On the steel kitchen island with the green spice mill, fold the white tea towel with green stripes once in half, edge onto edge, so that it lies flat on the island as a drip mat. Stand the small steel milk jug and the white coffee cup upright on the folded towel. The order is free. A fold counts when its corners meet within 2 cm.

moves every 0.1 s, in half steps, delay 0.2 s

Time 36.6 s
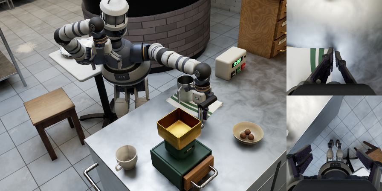C536 R436671541500600500401500511120e381637574 L542708482499600491437492423014e508663544

L501464496493500498500
L501480498
hold
hold
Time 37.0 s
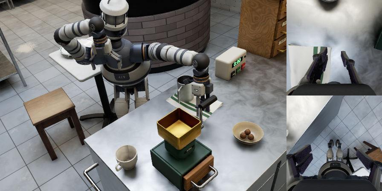C536 R436671541500600500401500511120e381637574 L542700481500599486437489423040e508660545

hold
L481496493493506498509
L462490486488512495525
L436484482483520491500e407470509
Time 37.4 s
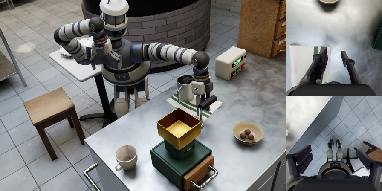C536 R436671541500600500401500511120e381637574 L542700481501599484436488424040e507659545

L425480481478524490540e396474514
L416480477476526488540e394474523
L415478475474526489540e406478528
L416482471476526488532
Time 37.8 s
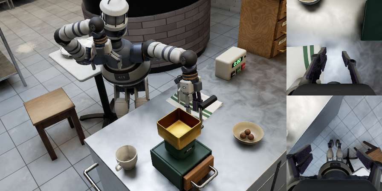C536 R436671541500600500401500511120e381637574 L526696476503595468423482439080e488653548

L417484468475526487530
L416486464473528487500
L423488465476526488500
L451494475484516494500e479484521
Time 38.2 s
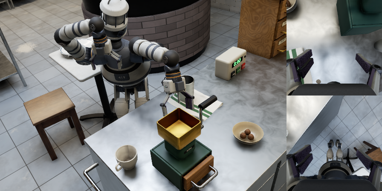C536 R435671541500600500401500511120e381637574 L511693470504588453413480455117e473651554

Le510468520
Le531458520
Le539458520
Le543462518
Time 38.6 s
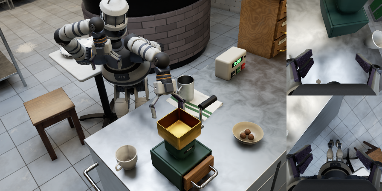C536 R436671541500600500401500511120e381637574 L505692467503584447409480463117e472646558

Le545466518
Le546470515
L496498499500502500503e544474514
L473496485491510497500e522482512
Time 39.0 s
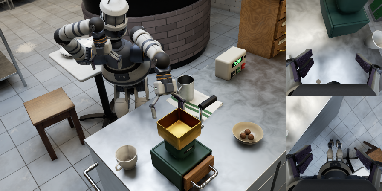C536 R436671541500600500401500511120e381637574 L505692467503585447409480463117e481639561

L444496467481520491500e498492509
L428496455476526488500e484502503
L425498451476528488500e491506497
L426500447474528489500e497510490
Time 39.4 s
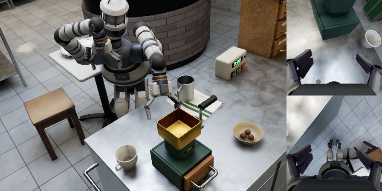C536 R435671541500600500401500511120e381637574 L496692462500579438405481475120e482637563

L427502445474528489500
L426502441472528490500
L430504440472528490500
L432508439472528490500
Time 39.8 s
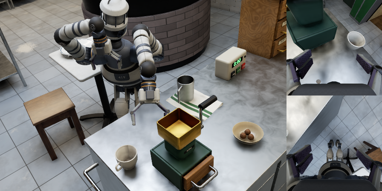C536 R435671541500600500401500511120e381637574 L480692450492566425401487499120e481640560

L431508437474528489500
L437508442474526489500
L442508446476522490500
L459506460482516495500
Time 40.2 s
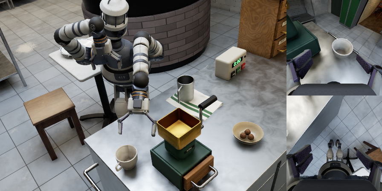C536 R436671541500600500401500511120e381637574 L468693440483555418402495517120e483648553

L472504475489512497500
L488502487493506498500
hold
hold
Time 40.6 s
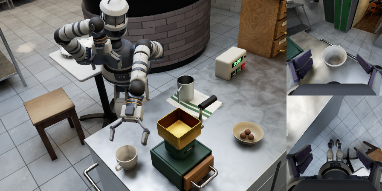C536 R436671541500600500401500511120e381637574 L462693434478548415403500525120e484653549

hold
L497522489500502500500
L493542477
L493556469
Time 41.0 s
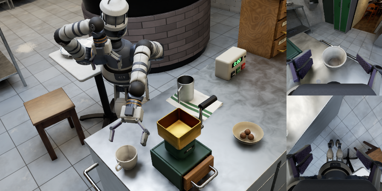C536 R436671541500600500401500511120e381637574 L462694433478547415403500525120e484655548

L493554469501500502500
L493546475
L494534481500500500500
L497518489
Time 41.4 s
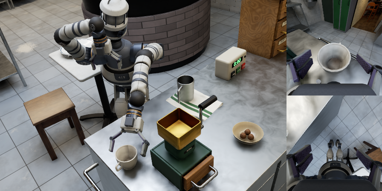C536 R436671541500600500401500511120e381637574 L460706427477548415403499526120e483667542

L498508494
hold
L500500500500500500460
L500500500500500500460
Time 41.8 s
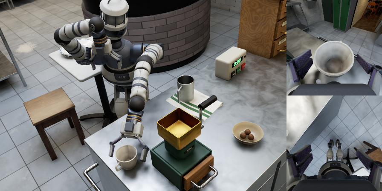C536 R436671541500600500401500511120e381637574 L460707426477548415403500526120e483671541

L500500500500500500460
hold
L500500500500500500460
L500500500500500500468
hold
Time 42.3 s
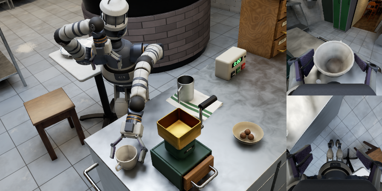C536 R436671541500600500401500511120e381637574 L460707426477548415403500526086e483671541

hold
hold
hold
hold
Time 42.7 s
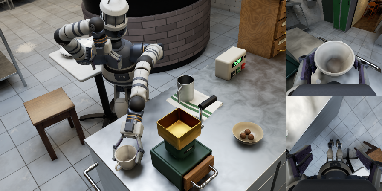C536 R436671541500600500401500511120e381637574 L460707426477548415403500526084e483671541

hold
L503476503
L509452508
L513426517498498501500
L519420528498496501500
L525412541500494500500
